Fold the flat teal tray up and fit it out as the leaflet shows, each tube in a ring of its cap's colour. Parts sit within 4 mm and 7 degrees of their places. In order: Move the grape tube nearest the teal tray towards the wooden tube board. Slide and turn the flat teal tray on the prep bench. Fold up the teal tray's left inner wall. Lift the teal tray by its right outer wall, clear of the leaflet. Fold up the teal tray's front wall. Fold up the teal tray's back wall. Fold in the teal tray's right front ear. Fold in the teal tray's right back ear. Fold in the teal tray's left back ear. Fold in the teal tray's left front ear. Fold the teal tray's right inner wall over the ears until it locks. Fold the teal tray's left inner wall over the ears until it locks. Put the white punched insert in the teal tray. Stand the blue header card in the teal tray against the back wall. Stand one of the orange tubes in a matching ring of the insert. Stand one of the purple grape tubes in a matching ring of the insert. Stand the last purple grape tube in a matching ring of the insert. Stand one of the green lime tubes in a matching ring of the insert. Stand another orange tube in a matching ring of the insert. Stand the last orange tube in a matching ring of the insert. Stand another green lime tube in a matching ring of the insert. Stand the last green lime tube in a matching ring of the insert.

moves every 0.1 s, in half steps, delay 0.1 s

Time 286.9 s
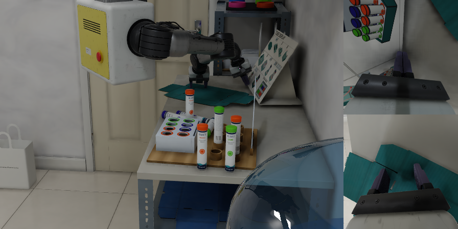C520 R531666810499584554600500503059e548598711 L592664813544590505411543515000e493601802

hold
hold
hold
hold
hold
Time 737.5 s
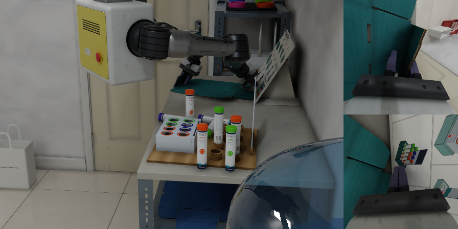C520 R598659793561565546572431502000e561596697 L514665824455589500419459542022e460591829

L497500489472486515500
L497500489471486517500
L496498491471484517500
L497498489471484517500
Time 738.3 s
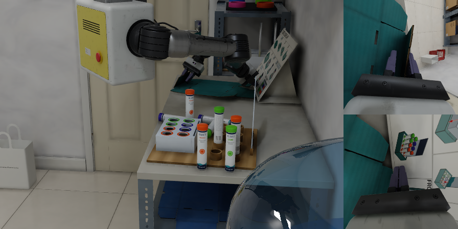C520 R598659793561565546572431502000e561597697 L514662821442569457420458543023e467599823

hold
hold
hold
hold
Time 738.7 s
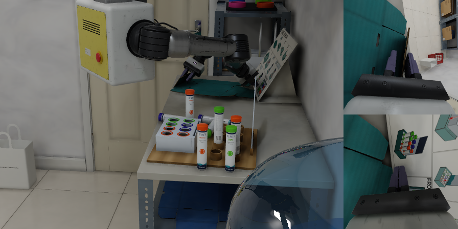C520 R598659793561565546572431502000e561597697 L514662821441567455420458542023e468599823

hold
hold
hold
hold
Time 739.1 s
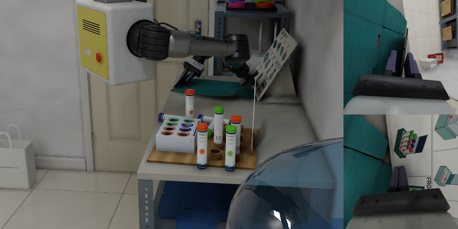C520 R598659793561565546572431502000e561597697 L514662821441567454420458542022e468599823

hold
hold
R502502501 L497504505
R503502502 L498506511497500501497
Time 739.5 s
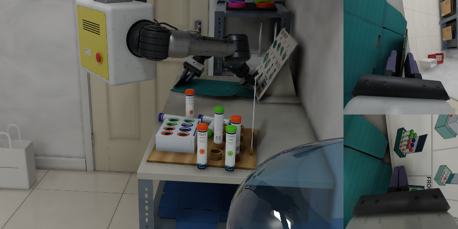C520 R598659793561565546572431502000e560597697 L514662821441567454420458542022e468599823

R503500502 L499506513498502499500
R504502500 L498506511498502499500
R506502499 L498506511
R507504500 L497508512497502501500
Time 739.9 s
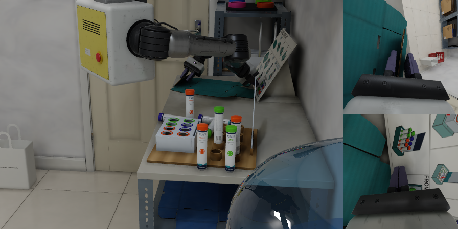C520 R599659794560565547572431502000e560597698 L514662824441567455420459544020e470600822

R507504500 L497506512497502501497
R508504498 L497506512499500502495
R508506495 L495510511497500501500
R508506495 L494512510
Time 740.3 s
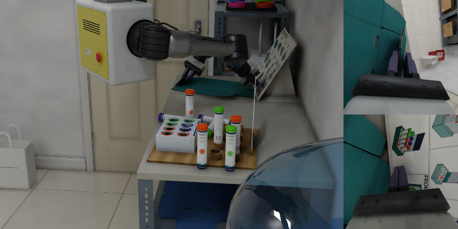C520 R600658795560564547572431502000e559597698 L515662827440567457421460546017e472600821

R510506495 L494512510497500501497
R511506493 L492512509497500501500
R511508493 L492514509
R510508495 L490514513496498502485
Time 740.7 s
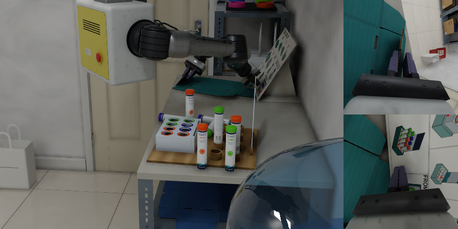C520 R601658795560564547572431502000e559598699 L516662829440568458422460548015e473600820

hold
L486518500
L489522495
L488524493
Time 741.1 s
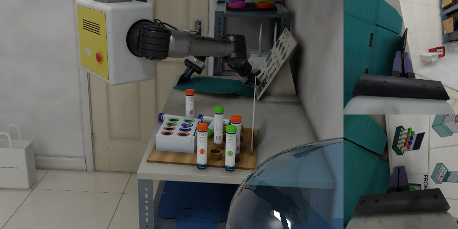C520 R601658796561564547572430502001e559597699 L515661832439569460422459548003e473600820

L488526493
L485526493
L485526493
L484528492
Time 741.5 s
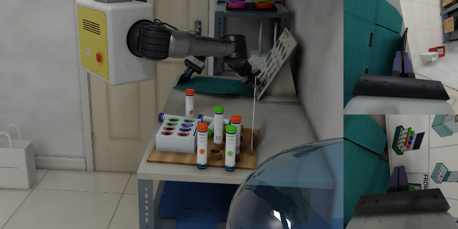C520 R601658796561564547572430502000e559597699 L515661832440569460422460548003e472600820

hold
hold
hold
hold
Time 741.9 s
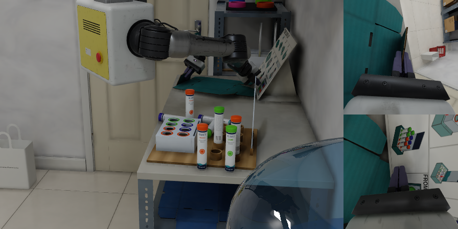C520 R601658796561564547572431502000e559597699 L515662832440570461422460548003e472600820

L485526491491494504500
hold
hold
hold
hold
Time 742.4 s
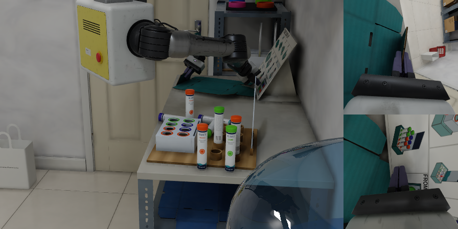C520 R601658796561564547572431502000e559597699 L515662832440569460422460548003e472600821

R508512491
L485526493
R511512490
hold
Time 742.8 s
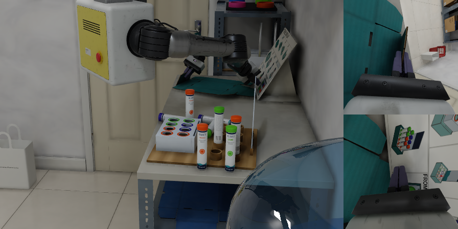C520 R601658795561564547572431502000e559597699 L514662832440570461422460548003e472599821

R514514490 L484524492
R515514488
L483524494
R517514487
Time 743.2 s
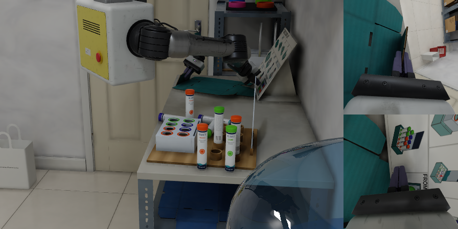C520 R601658795560564547572431502000e559597699 L514662832441570460421461547003e471599821

L483524497
R520514487
hold
R521514485 L483524497
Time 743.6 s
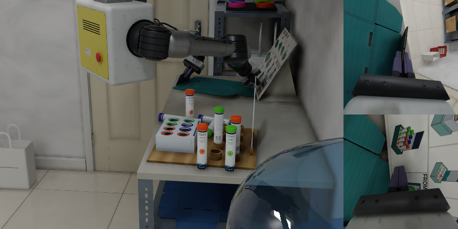C520 R601658795560564547572431502000e559597698 L514662832441570460421461548003e471599821

L482524498
R524514484
hold
R525514483 L480524497
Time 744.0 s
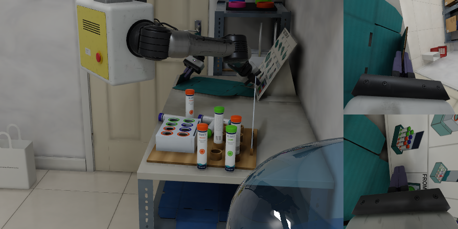C520 R601658795560565548573431503000e559597698 L514662832441571460421461548003e471599821

hold
hold
hold
hold
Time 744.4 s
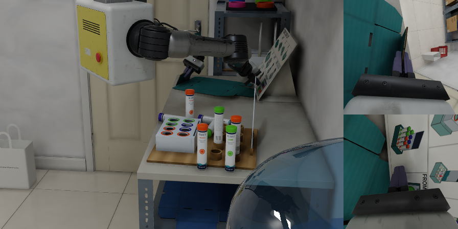C520 R601658795559565548573431503000e560597698 L514662832442571460421462548003e471599822

hold
hold
L479526499
hold
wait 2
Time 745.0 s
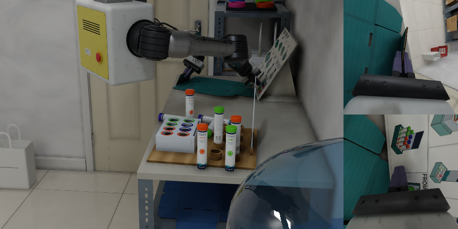C520 R601658795559565548573431503000e560597698 L514661832442571460421462548003e470599822

hold
hold
L477526500
hold
R527516484
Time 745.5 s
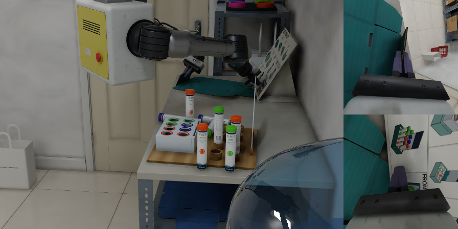C520 R601658795559565548573431503000e560597698 L514661832442571460421462548003e470599822

L477526500
hold
L476526501
hold
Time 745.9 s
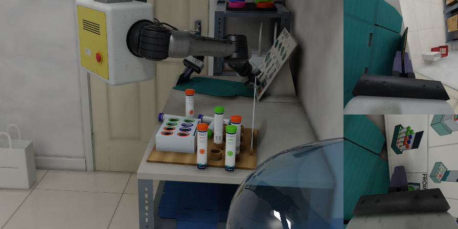C520 R601658795559565548573431503000e560597698 L514661832442571460421462548003e470599822

hold
L474526500
R528514482
L473526502
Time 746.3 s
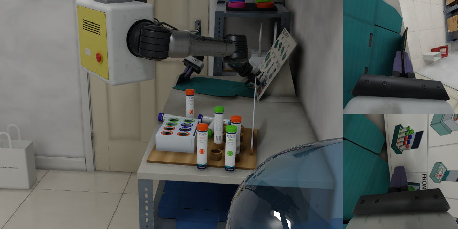C520 R601658795559565548573432503000e560597698 L514661832442571459421463548003e470599822

hold
hold
hold
hold
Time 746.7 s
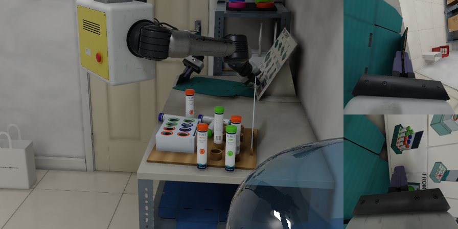C520 R601658795559565548573432503000e560597698 L514661832443571460420463548003e469599822

hold
hold
hold
hold
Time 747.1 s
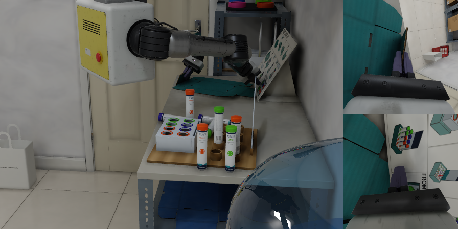C520 R601658795559565548573432503000e560597698 L514661832443571460420463548003e469599822

hold
hold
L473526502
hold
hold
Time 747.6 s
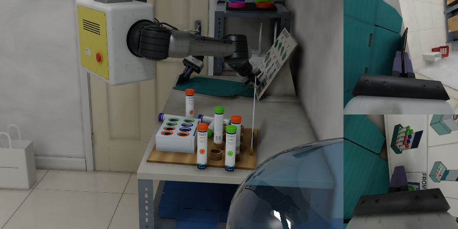C520 R601658795559565548573432503000e560597698 L514661832443571460420463548003e469599822

L472526504
hold
hold
hold
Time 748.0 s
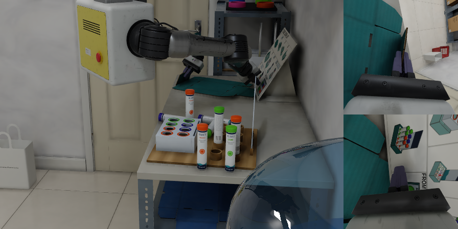C520 R601658795559565548573432503000e560597698 L514661832443571459420464548003e469599822

L470524503
hold
hold
hold
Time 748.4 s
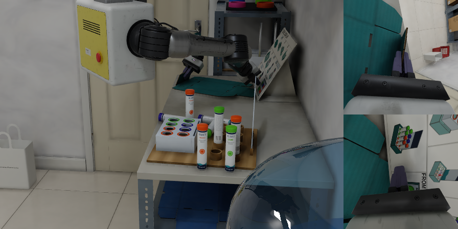C520 R601658795559565548573432503000e560597698 L514661832443571459420464548003e469599823

L471524505
hold
hold
hold
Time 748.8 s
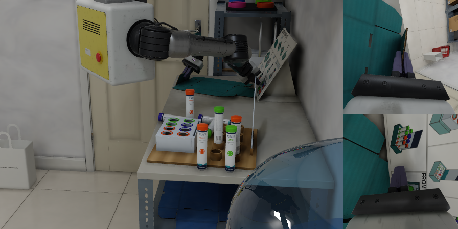C520 R601658795559565548573431503000e560597698 L513661832444572460420464548003e468598823

hold
L471526505
hold
hold
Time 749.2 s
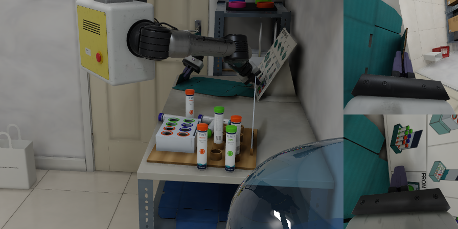C520 R601658795559565548573431503000e560597698 L513661832443572460420464548003e469599823

hold
hold
L471524505
hold
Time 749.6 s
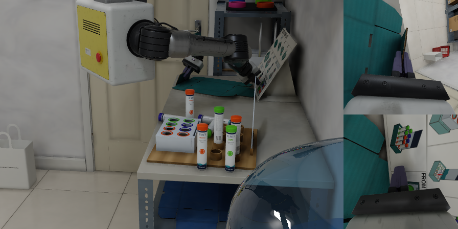C520 R601658795559565549573431503000e560597698 L513661832443572460420464548003e468599823

hold
hold
L468524506
hold
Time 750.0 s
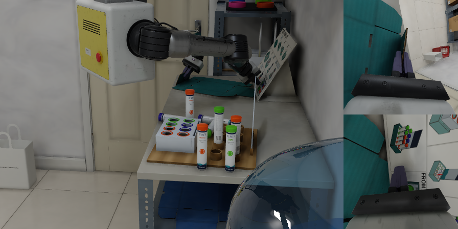C520 R601658795559565548573431503000e560597698 L513661832443572459420464548003e468599823

hold
hold
hold
hold
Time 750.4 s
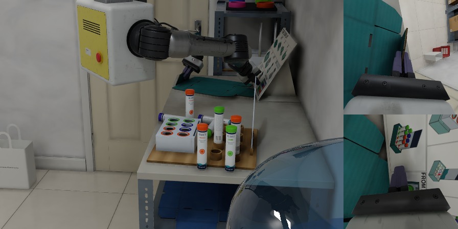C520 R601657795559565549573431503000e560597698 L513661832444572459420464548003e468598823

R530518481 L468524506
hold
L468524506
hold
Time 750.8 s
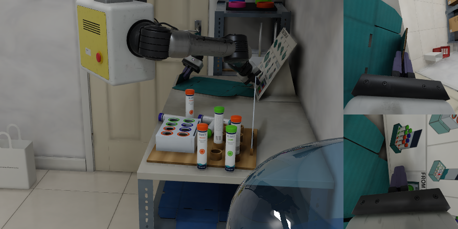C520 R601657795559565549573432503000e560597698 L513661832444572459420465548003e468598823

hold
L468524506
hold
hold
hold
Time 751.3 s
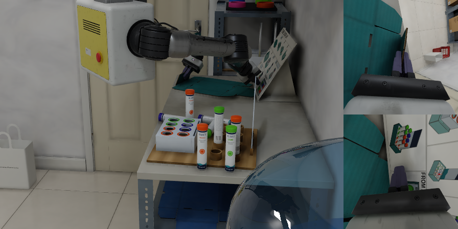C520 R601657795559565549573432503000e560597698 L513661832444572459420465548003e468599823

hold
hold
hold
hold
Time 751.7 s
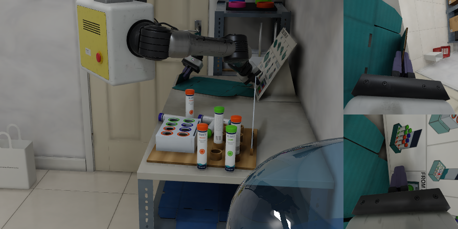C520 R601657795559565549573432503000e560597698 L513661832444572459420465548003e468599823

hold
hold
hold
L468522506
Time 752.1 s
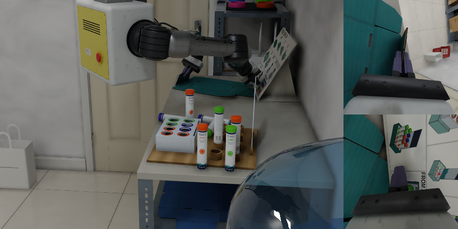C520 R601657795559565549573432503000e560597698 L513661832444572459420464548003e468598823

hold
hold
hold
hold
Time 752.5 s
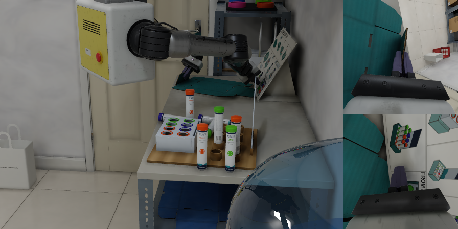C520 R601657795559565549573432503000e560597698 L513661832444572458419465548003e468599823

L468522506
hold
hold
hold
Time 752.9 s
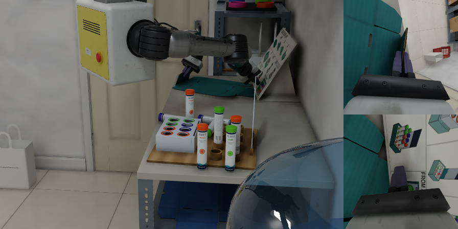C520 R601657795559565549573432503000e560597698 L513661832444572458419465548003e468599823

hold
hold
L467522508
hold
